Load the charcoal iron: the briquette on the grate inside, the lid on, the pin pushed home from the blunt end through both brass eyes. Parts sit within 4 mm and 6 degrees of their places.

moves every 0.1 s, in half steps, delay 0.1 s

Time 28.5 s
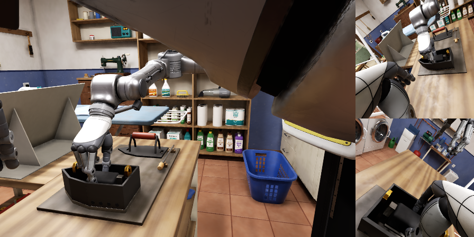C514 R451564364501600499479499402022t514523634i516574635m507548567r489546560e495496466 L447529301500600500543500410104t509510633i525388635m506387635r489387631e538502263

Rt501520495i502482495
Rt501520495
R503500502495500501500t501520496i503481495
R503496502492500502500t501520496i503480495
R503494502486500503500t501520496
R502496504485498502500t501520496
R502500504489498503500t501519495i502482495
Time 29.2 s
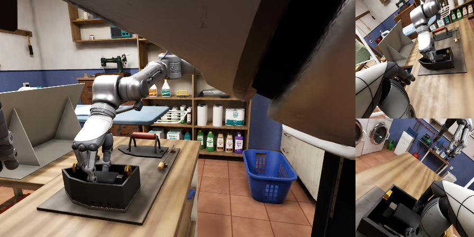C514 R451563364499600493479493402022t514523634i517574635m507548567r489546560e496498470 L447530301500600500543500410104t509510633i525388635m506387635r489387631e538502263

R502502501t501518496i502484496
R503506499t501516496i502486496
R503506499t501516497
Rt500515497i501487497
Rt501519496i501485496
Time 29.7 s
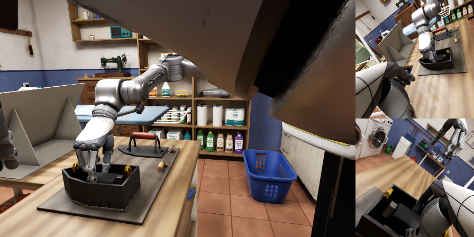C514 R451564364498599489480489403023t514522634i517573635m507548567r489546560e496500471 L447529301500600500543500410104t509510633i525388635m506387635r489387631e538502263

Rt501521496i502483496
Rt501521496
Rt501515497i502487497
R503502502t500505499i500496499
R503500502t500499500i499500500
R502500504i500501500
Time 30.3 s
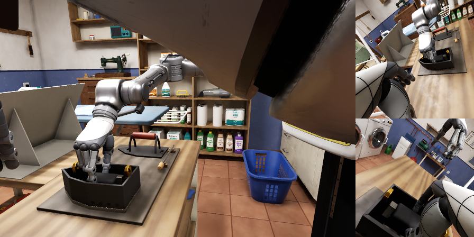C514 R451564364498599489480489403023t514522634i516574635m507548567r489546560e496500471 L447529301500600500543500410104t509510633i525388635m506387635r489387631e538502263

R502498504t500499500
Rt500499500i500501500
Rt499496500i500502500
Rt499495500i500503500
Rt499494499i500504499
Rt499493499
Rt499492499
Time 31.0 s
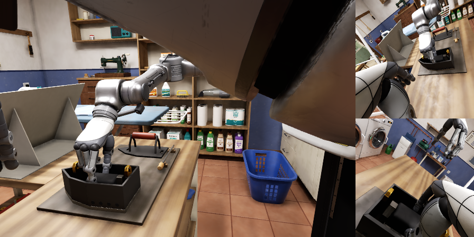C514 R451564364498599490480489403024t514522634i516576635m507548567r489546560e496500471 L447529301500600500543500410104t509510633i525388635m506387635r489387631e538502263

Rt499490500i500506501
Rt498489500
R502494504t498488500i500507501
R502490504t498488500i500507501
R502490504t498487500i500508501
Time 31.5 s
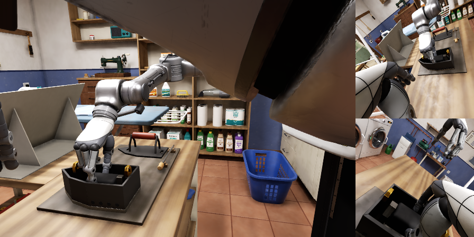C514 R451564364498599489480489403025t514522634i517576635m507548567r489546560e496499471 L447529301500600500543500410104t509510633i525388635m506387635r489387631e538502263

Rt498487500i499507501
R502500504i499504500
hold
Ri499503500
R502482504t499492500
R501450505t500501500i500503500m500499513r500497511e502470501
